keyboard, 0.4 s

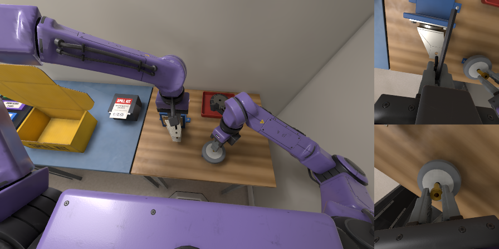R 117 554 222, -15 98 -14, 76 20 62, 22. L -43 467 287, -1 100 -1, 100 1 -9, 12. Base. Head 5 60. Camera 657, 0 87 50, 100 0 0

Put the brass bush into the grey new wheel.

R> f3 x21 L> x12
